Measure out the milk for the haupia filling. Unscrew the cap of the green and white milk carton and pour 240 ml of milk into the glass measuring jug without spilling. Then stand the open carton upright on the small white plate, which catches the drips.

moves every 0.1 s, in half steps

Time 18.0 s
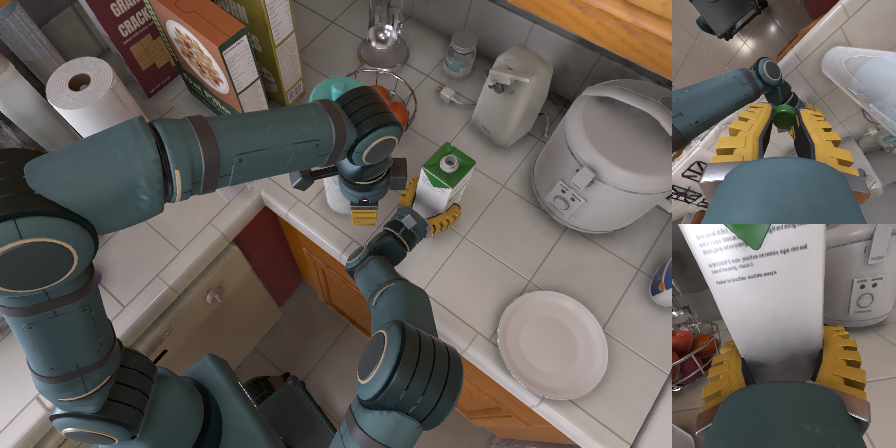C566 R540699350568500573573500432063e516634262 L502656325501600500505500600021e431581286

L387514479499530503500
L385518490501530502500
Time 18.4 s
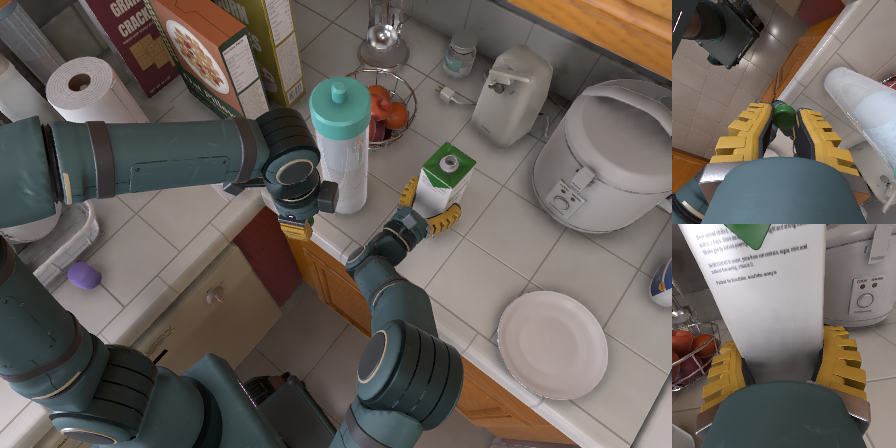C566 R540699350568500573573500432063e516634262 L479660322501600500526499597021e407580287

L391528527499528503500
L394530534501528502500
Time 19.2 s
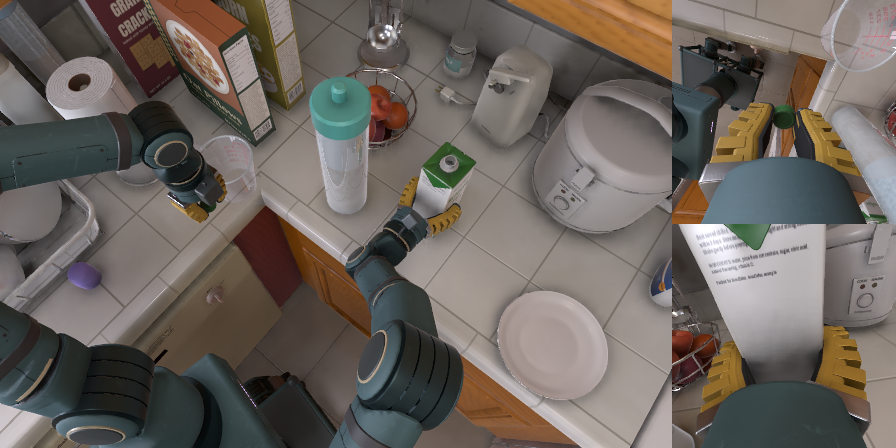C566 R540699350568500573573500432063e516633262 L435672336500600500560500580021e378587286

L394530539501528502500e451520491
L397534539501528502500e458520494
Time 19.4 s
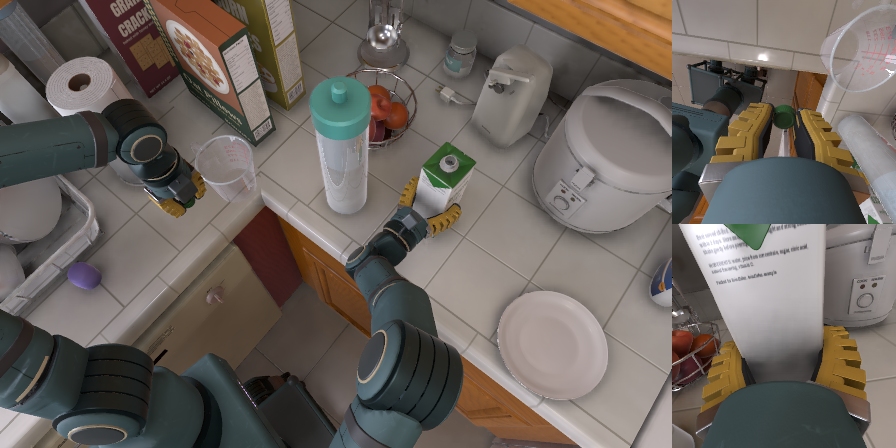C566 R540699350568500573573500432063e516633262 L424675340500600500567500574021e373589284

L402546539500528500500e471516502
L413558534500528500500e489510512
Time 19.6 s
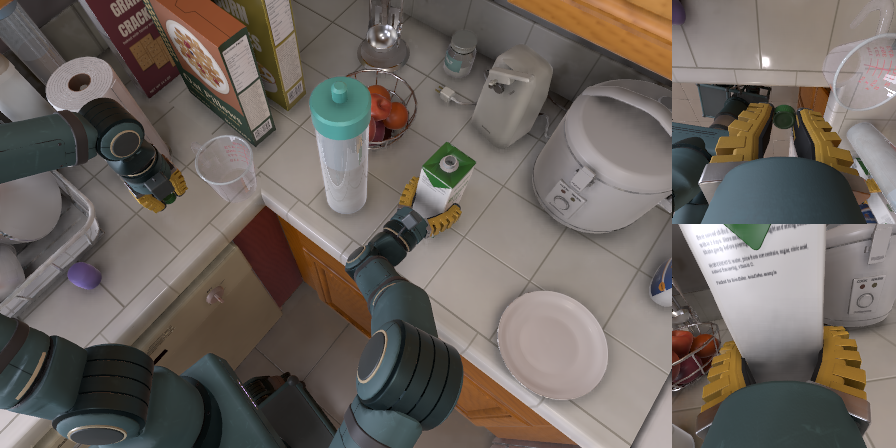C566 R540699350568500573573500432063e516633262 L414680344501600500574500567021e369591284

L432572527501528502500e516500525
L454578520501526502500e513508539
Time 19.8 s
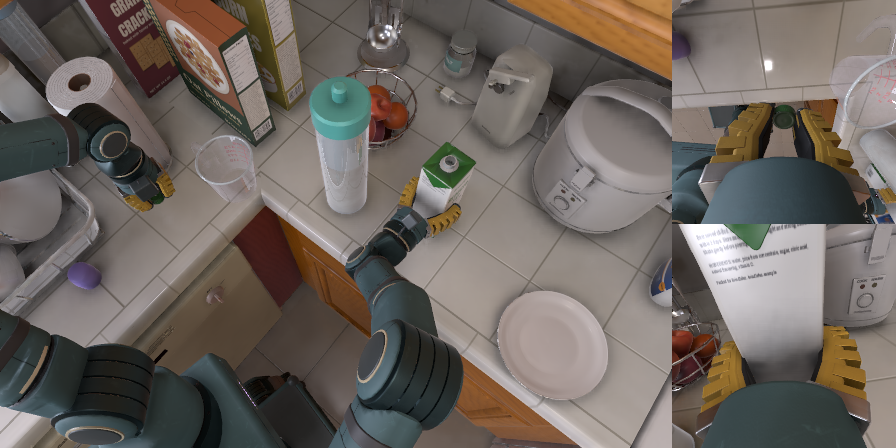C566 R540699350568500573573500432063e516633262 L407685347501600500579500561021e370591287

L467584516501524502500e480534551
L475592513502522499500e457556558
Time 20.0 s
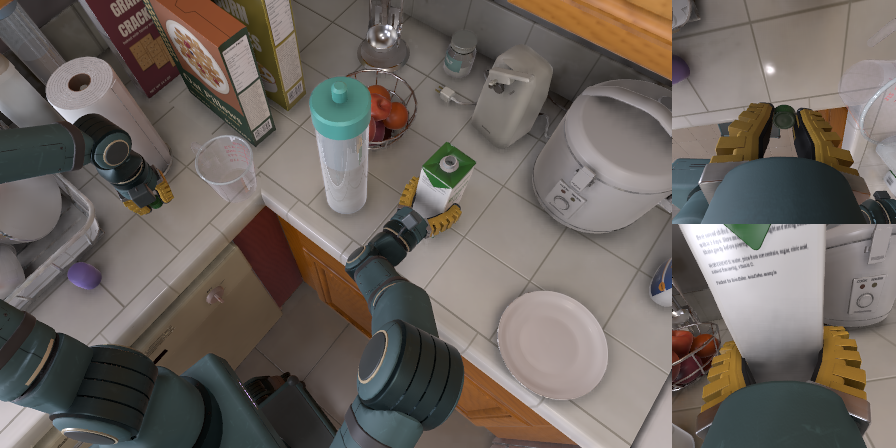C566 R540699350568500573573500432063e515633262 L403693348500600500585500553021e368594292

R498500501 L480600510500520500500e454566562
L487598506500514500500e464566559
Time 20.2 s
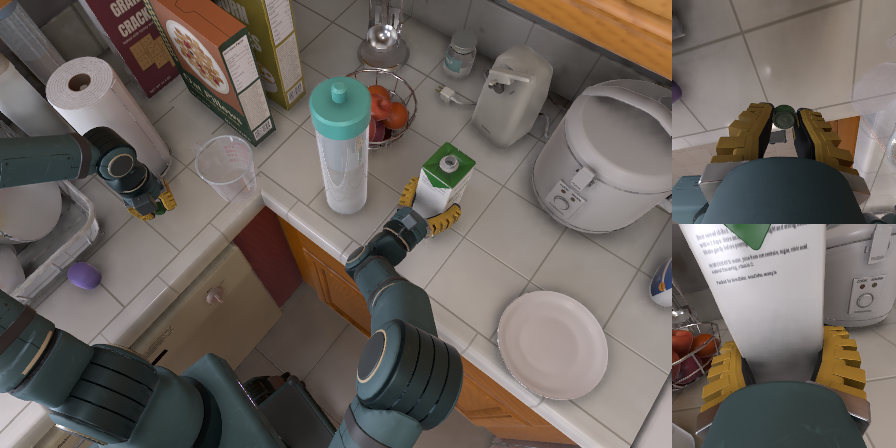C566 R540699350568500573573500432063e516633262 L400706350500600500589500545021e363601299

L495592503501508502500e471564554
L498570501e481550541
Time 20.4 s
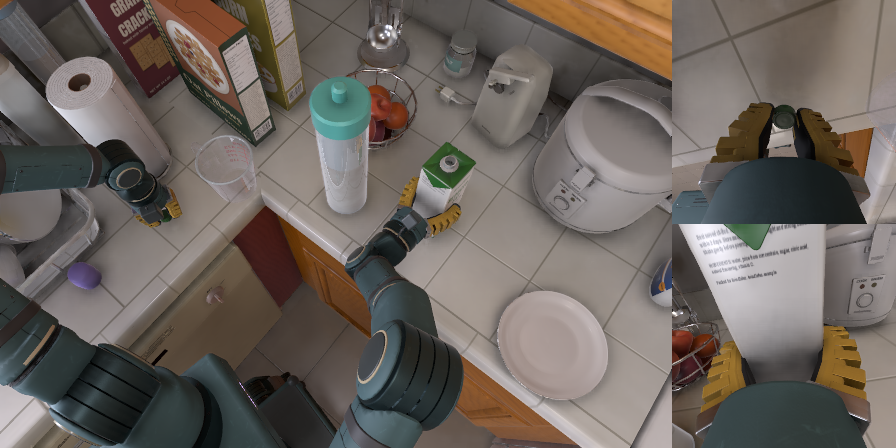C566 R540699350569500573573500431063e515633262 L400713350500600499591500542021e360608304

L500548500e488534529
L500532500e493522519
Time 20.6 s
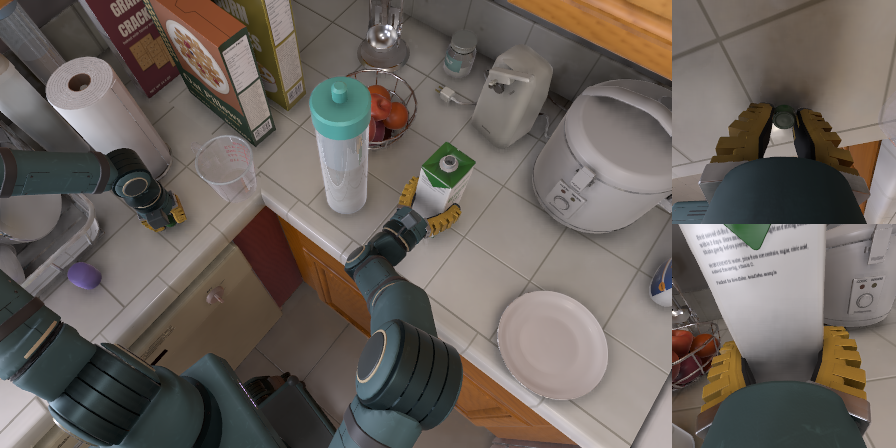C566 R540699350569500573573500431063e515633262 L400721350500600500591500542021e359612308

L500524500
hold
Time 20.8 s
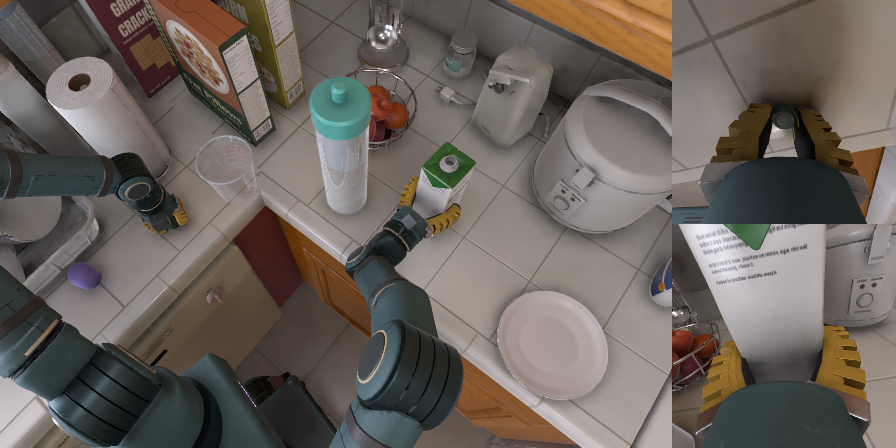C566 R540699350569500573573500431063e515633262 L400723350500600500591500542021e358614309

hold
R500486500 L500502500500500500530
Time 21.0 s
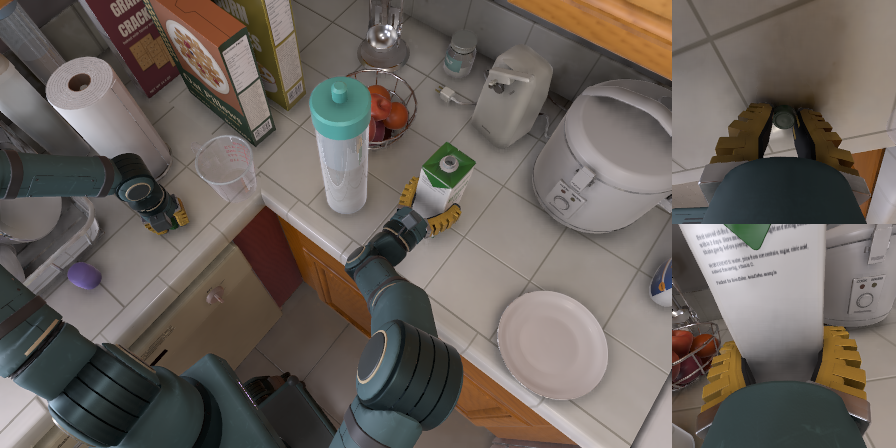C566 R540699350568500573573500432063e516633262 L400724350500600500591500542021e358614309

R496472498
R484450486497500495500
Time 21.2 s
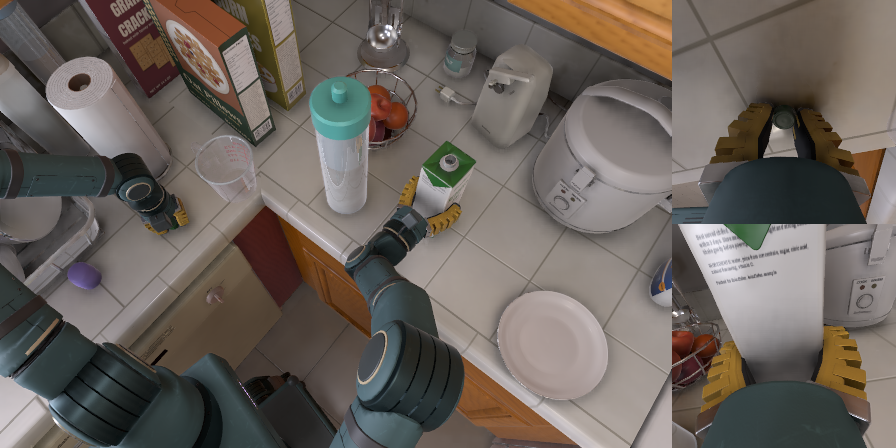C566 R540698349568500573573500432063e515632261 L400724350500600500591500542021e358614309

R470444472492502491500 L498498501500500500531
R447450453490502488500 L497482499
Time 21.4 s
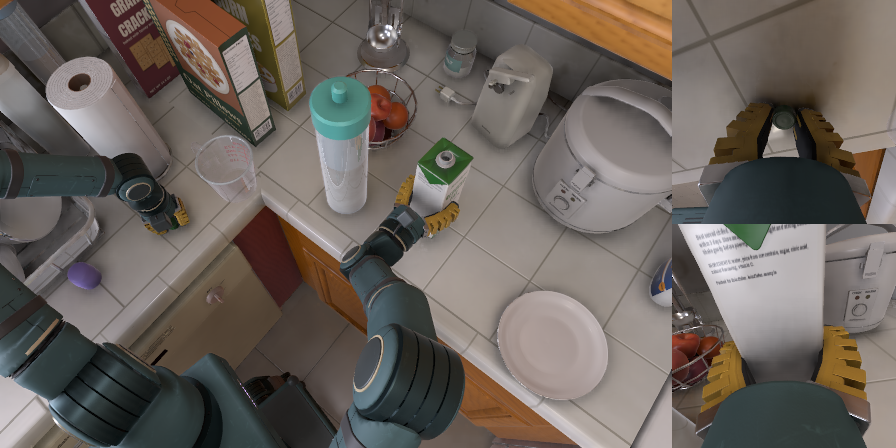C566 R537692347569501573573496431063e514626259 L400724350500600500591500542030e358614309

R426468440489500486500 L499458498500500500519
R413480427488500484500e467458490 L501428497
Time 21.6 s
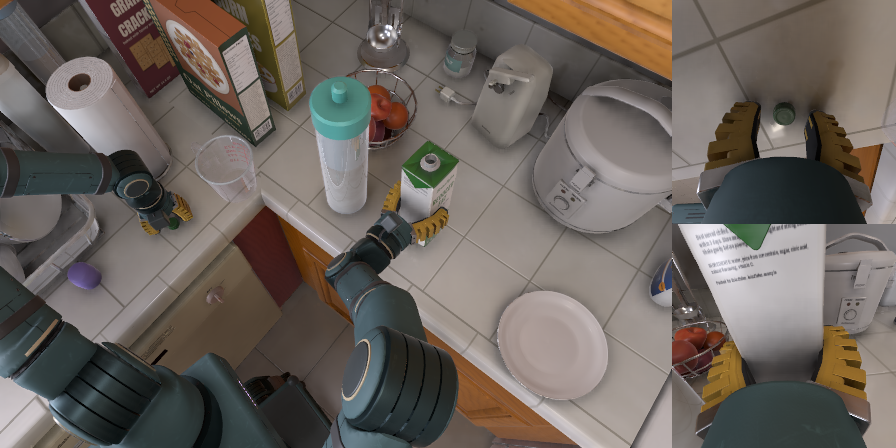C566 R530689341569501573572489432063e511620257 L400720350499600500591501542049e359611307

R413486427488502484500 L500406500
R410490429488502484500 L499392503
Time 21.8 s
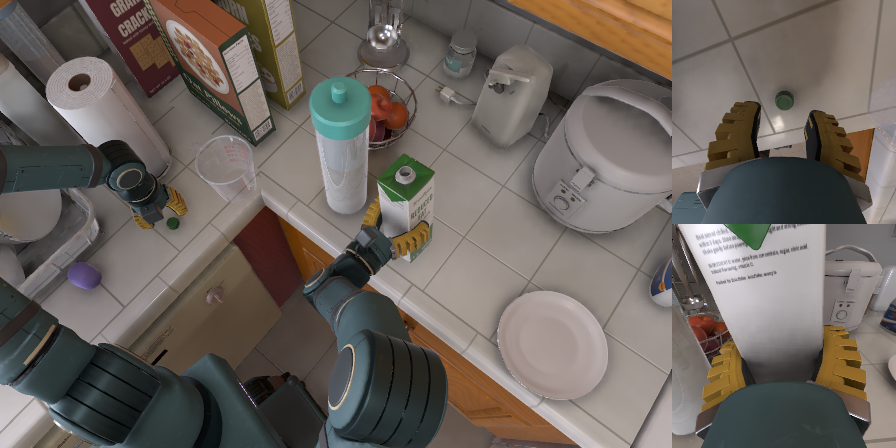C566 R523688335569501573572484432063e507616256 L400714350500600500591500542049e362604302

R409492432488502484500 L499388503499500498503e532436432
R405492440486502483500 L501388502e519452433
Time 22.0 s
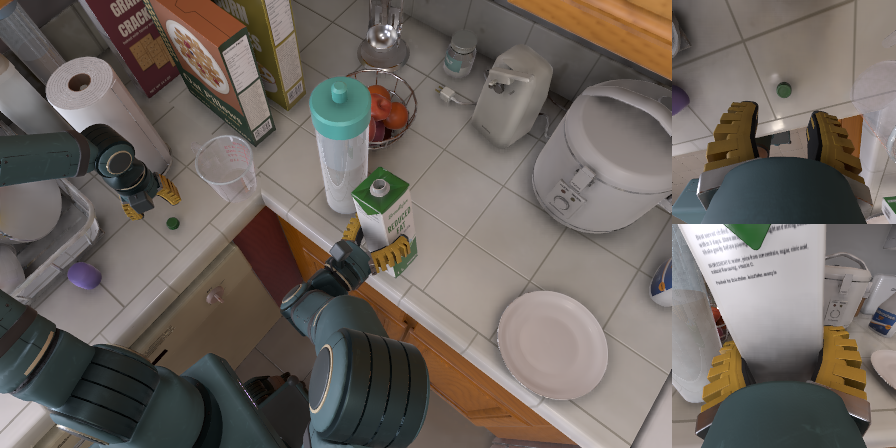C566 R512687326569501572570475433063e503613257 L400700351500600500591500542053e366597295

R397490450484502482500 L502386503500502500500e498472437
R389492471483502480500 L503394505500510500500e478494450
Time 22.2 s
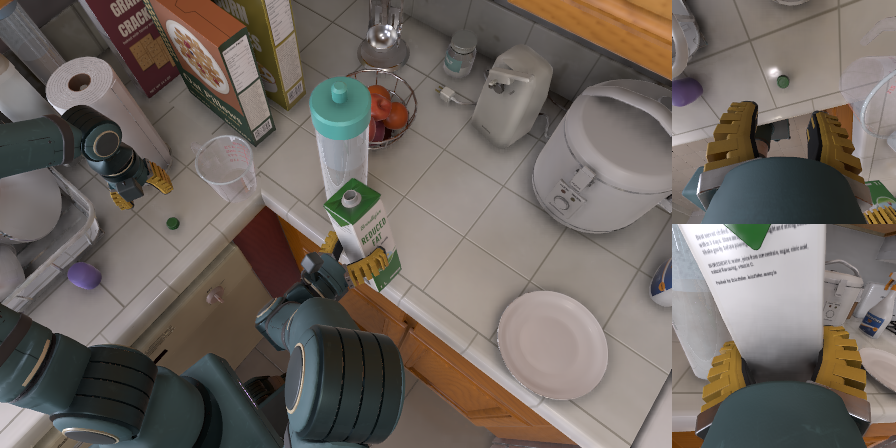C566 R504687322570501572569469434063e497612258 L400691351500600500591500542053e366594288

R385494495483500480500 L503404508500522500500e467508464
R389498523483500480500 L502412511500532500500e469514477
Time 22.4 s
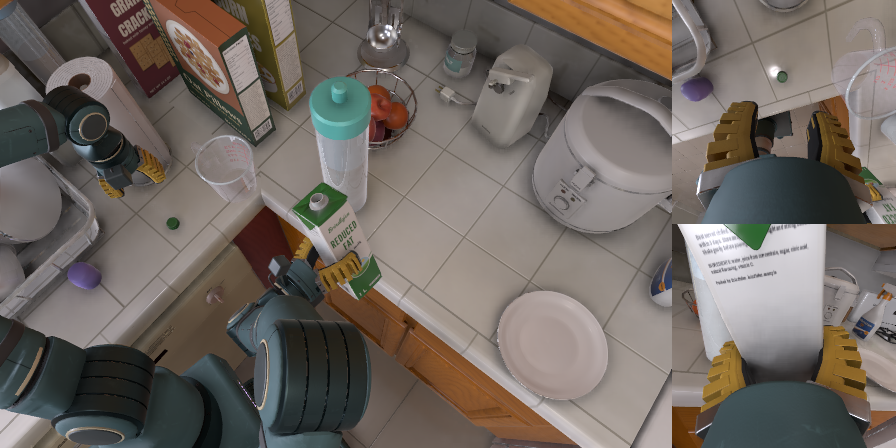C566 R491686319570501571565459436063e489612260 L400678352500600500594500535053e363594284

R394500546483500480500 L504412510500538500503e471516485
R406500565484502482500 L504414510499540498500e477516493
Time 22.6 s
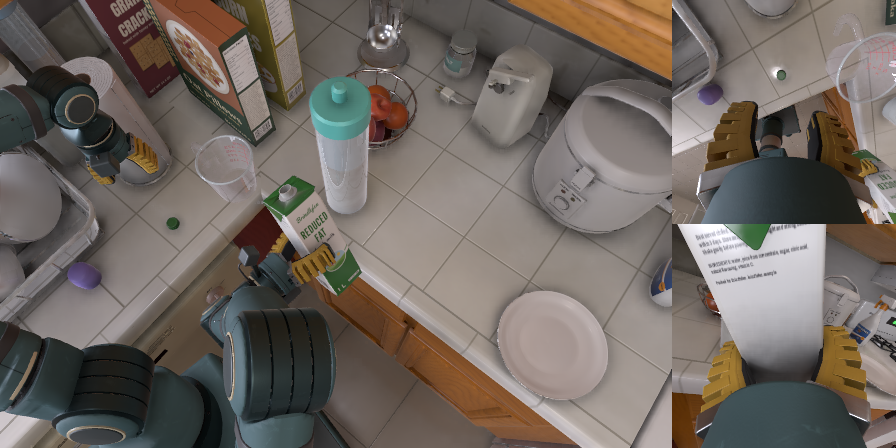C566 R480686324570501571562450439063e481614263 L401669353500600501597500523053e360596282

R412500575485500484500 L505414511499540498505e484512501
R420500582485500484500 L506414513498540501500e490510506
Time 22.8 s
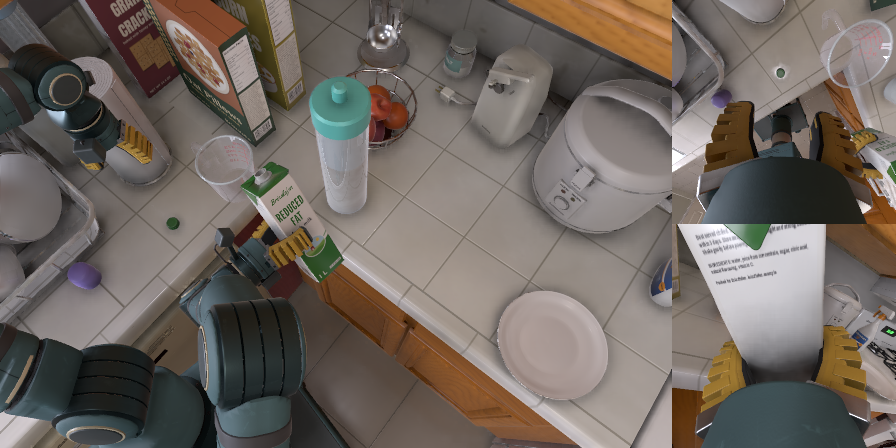C566 R471687331571501570558444442063e474617266 L401660354501600500600499509059e358597282

R422500583486500485500 L506414513498538501500
R427500580488500484500 L506420513500536500500
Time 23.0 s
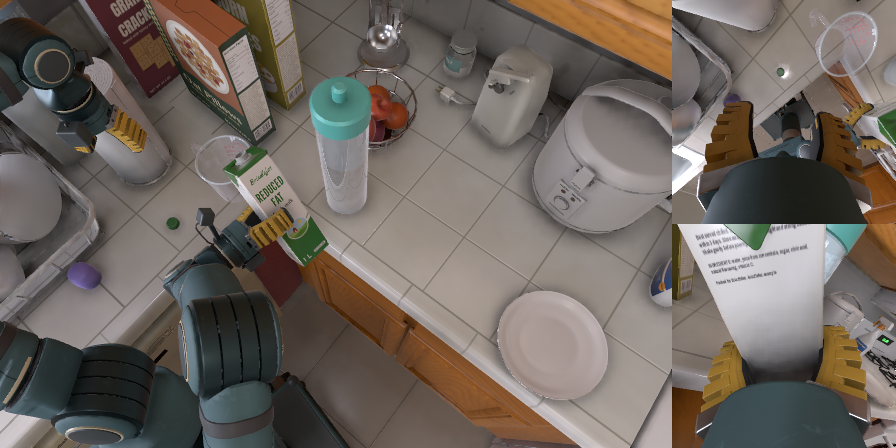C566 R465687338571501570556439444064e467622269 L402654355500600500600500498059e358598283

R430500573489498486500 L505426511500534500500
R445500559491498489500 L505440508500528500500
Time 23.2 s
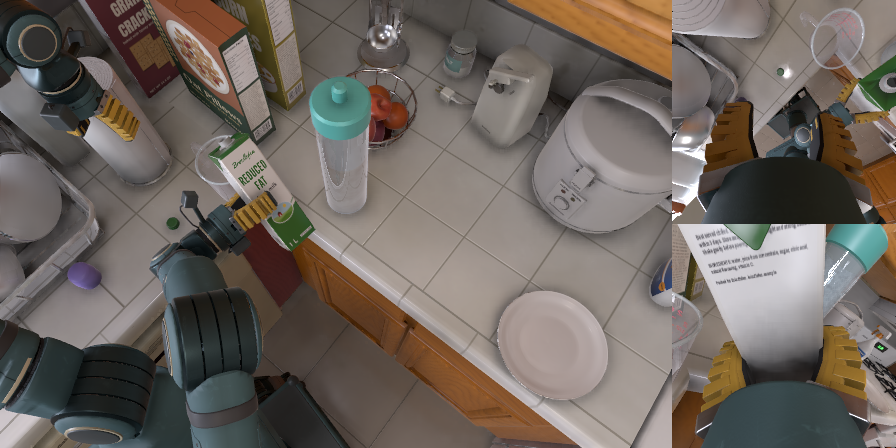C566 R455687348571500570552433447064e461626271 L402644356500600500599500483059e358598284

R464498540493498493500 L503460505500520500500
R484498520 L501480502
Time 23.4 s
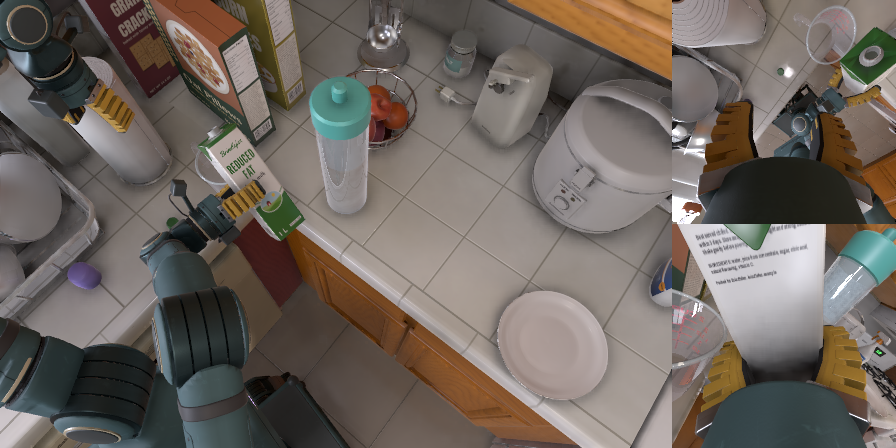C566 R451688352571500570550430449064e457630272 L403639357500600500597500475059e359598285

R497496507 L500494500
Le496504505
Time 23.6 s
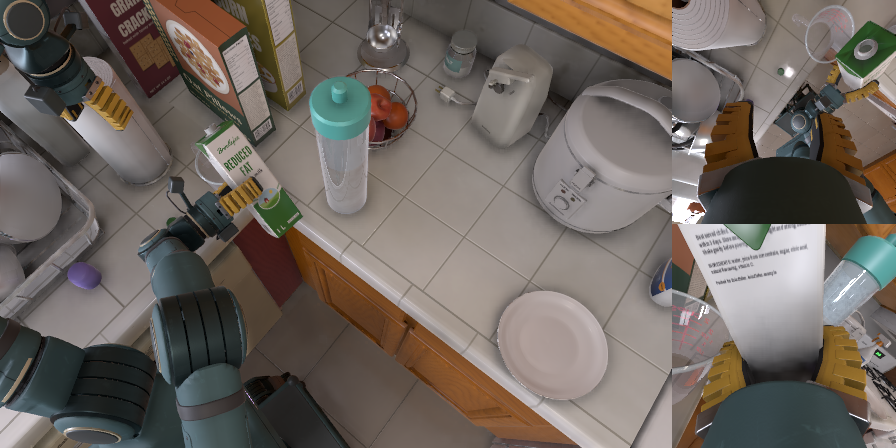C566 R450688353571500570550430450064e457630272 L403638357500600500597500474059e359597285

L500500500
hold
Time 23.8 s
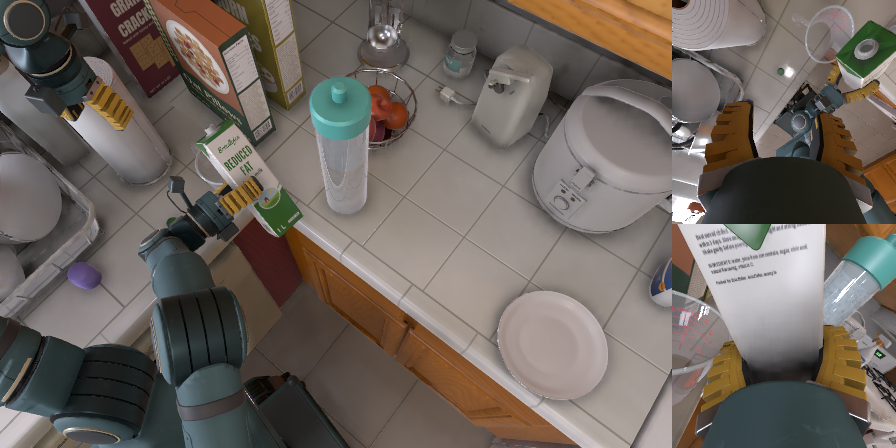C566 R450688353571500571550430450064e457630272 L403638357500600500597500474059e359598285

R499498498
hold
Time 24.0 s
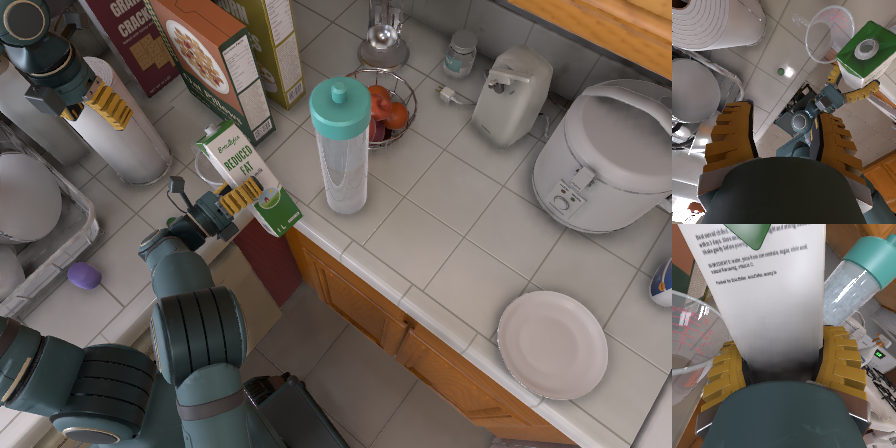C566 R450688353571500571550430450064e457630272 L403638357500600500597500474059e359598285

R499498498499500498500
R500496500
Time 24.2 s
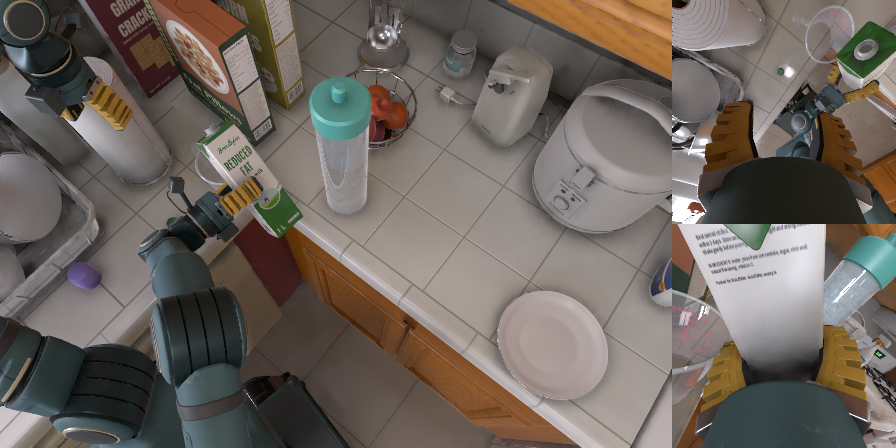C566 R450688353571500571550430450064e457630272 L403638357500600500597500474059e359598285

hold
hold
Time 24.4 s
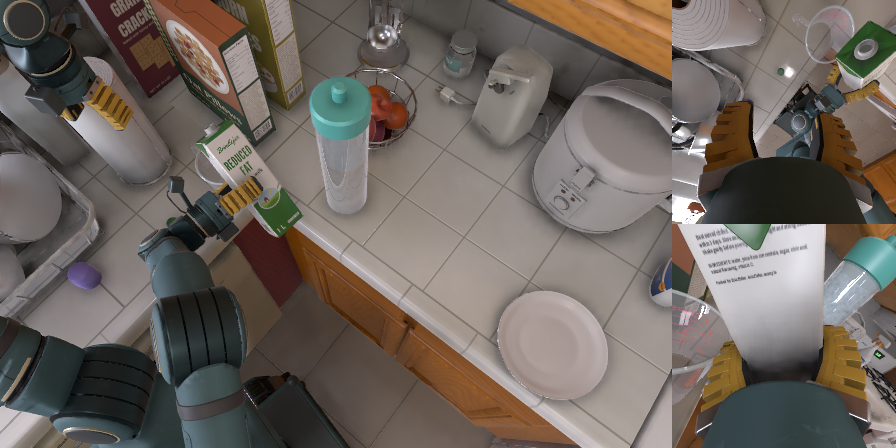C566 R450688353571500571550429450064e457630272 L403638357500600500597500474059e359598285

L499500498500502500500
R502502496497500495500
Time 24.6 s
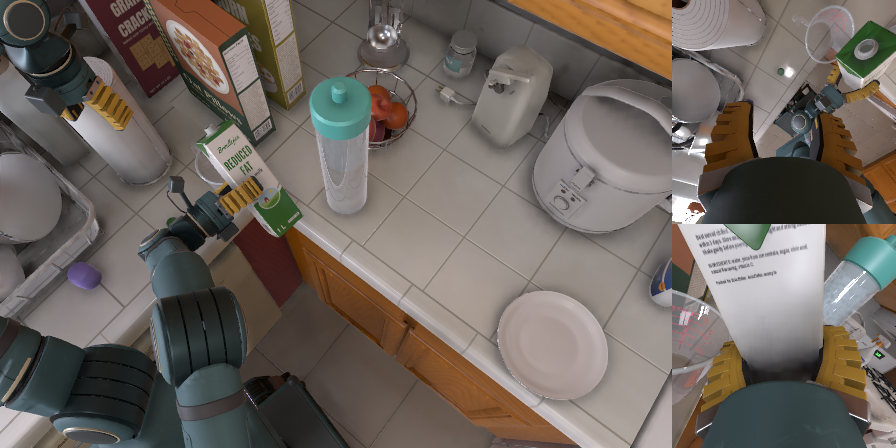C566 R450688353571500571550429450064e457630272 L403639357500600500597500474059e359598285

R506512494491500489500
R512518490484500482500 L502498499
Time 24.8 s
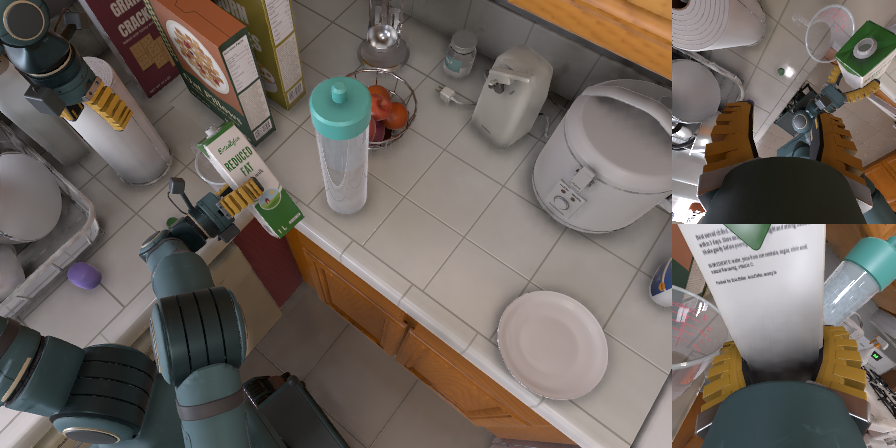C566 R451689353571500571548427452064e456630272 L403639357500600500596500474059e358598285

R516522485478502476500e504506502
R515518483473502472500
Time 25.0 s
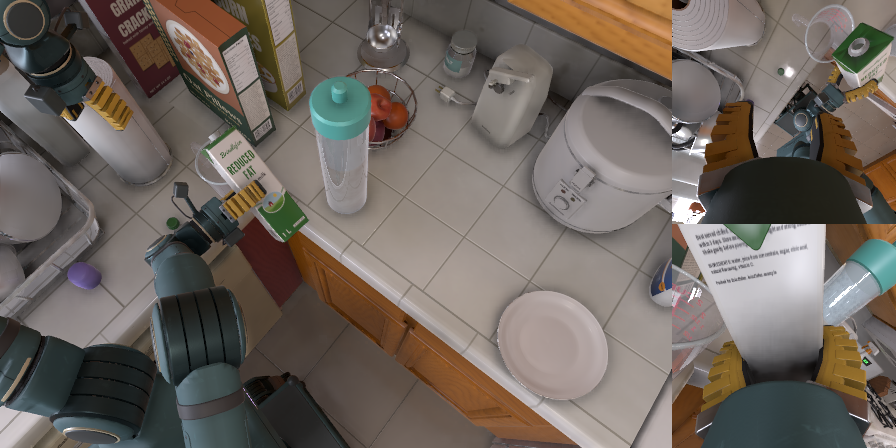C566 R453691351571500570542420458064e457631272 L403638357500600500596500474059e359598285

R515512483473500472500
R513502487472500471500
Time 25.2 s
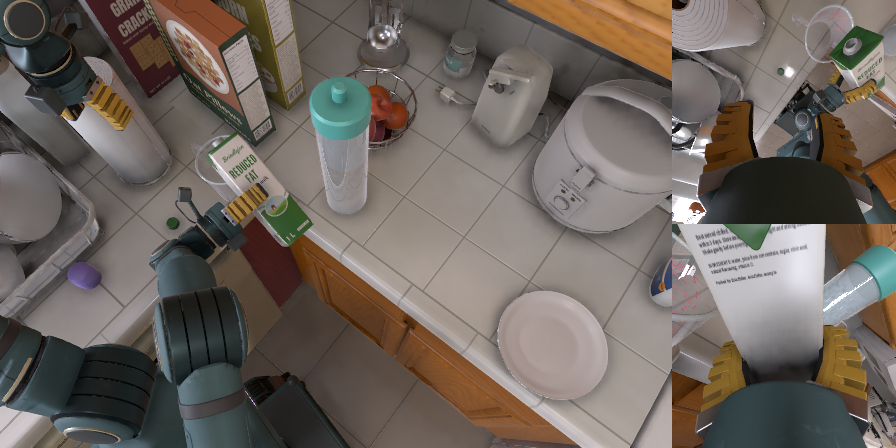C566 R454693350571500570534412466064e457631272 L403638357500600500596500474059e359598285

R513498487473500472500
R510494489474500474500
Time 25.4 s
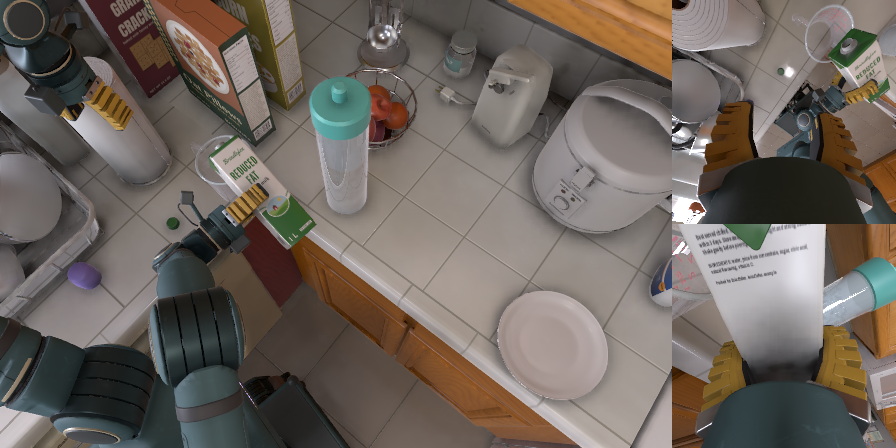C566 R455693348571500570525406475064e456629272 L403638357500600500596500474059e359598285

R507490493475500476500
R504486495481500481500
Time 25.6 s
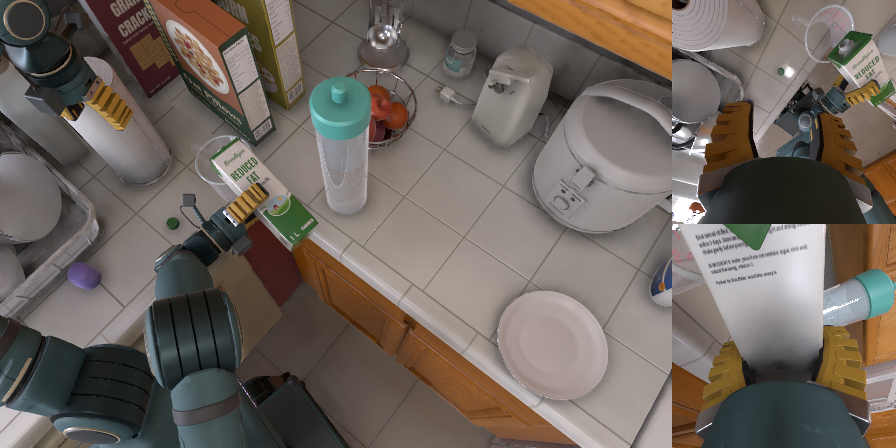C566 R456693348571500570516403484064e456628271 L403638357500600500596500474059e359598285

R502484496486500485500
R502486496490500488500
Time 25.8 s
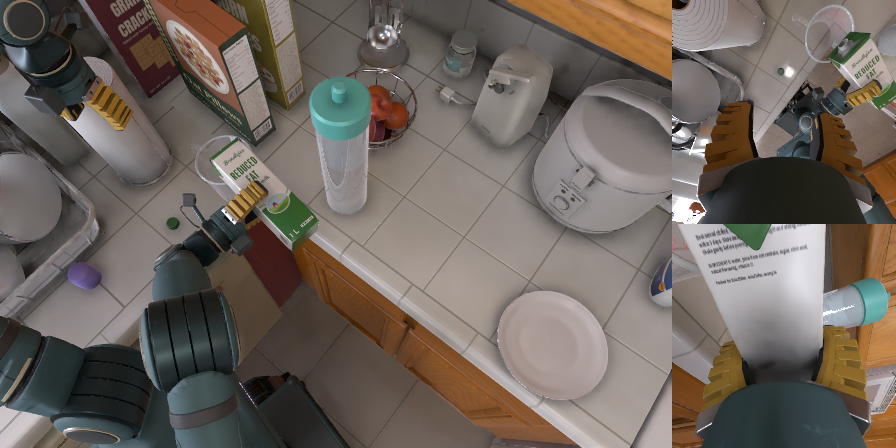C566 R457691347571500570511401489064e456626270 L403638357500600500596500474059e359598285

R501488497491500489500
R499490498492500491500
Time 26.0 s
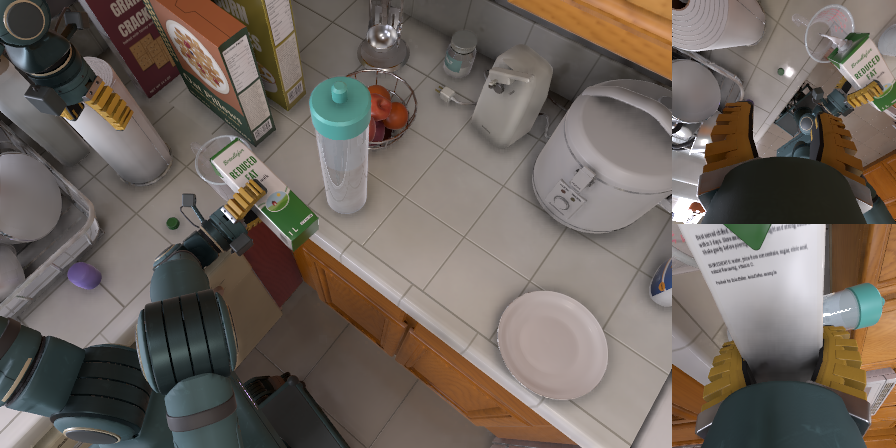C566 R457690347571500570507401493064e455625269 L403638357500600500596500474059e359598285

R500490500494500494500
R500492500498500497500
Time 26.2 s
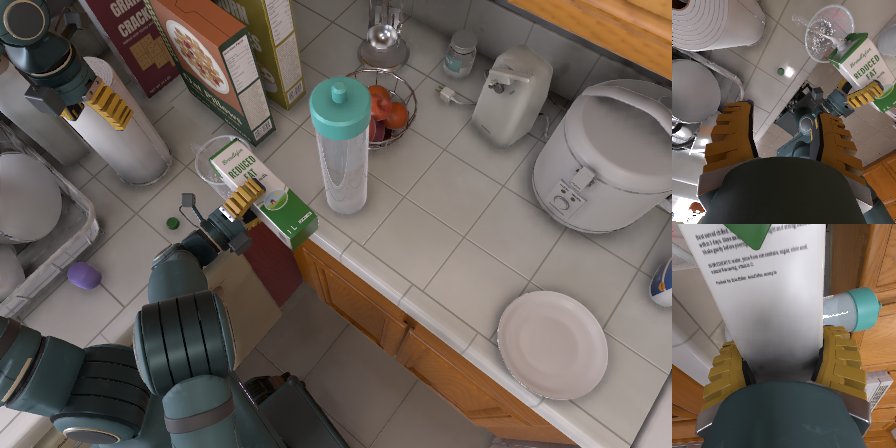C566 R457689347571500570505400495064e455625269 L403638357500600500596500474059e359598285

hold
hold
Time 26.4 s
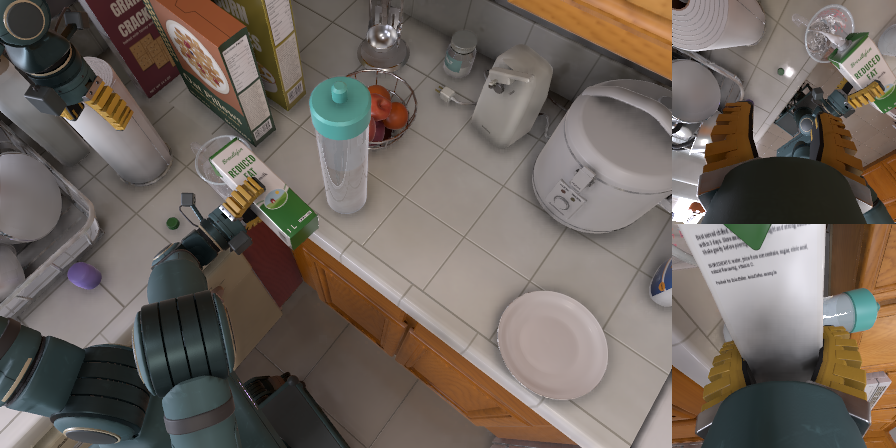C566 R457689347571500570504400496064e455624269 L403638357500600500596500474059e359598285

hold
hold
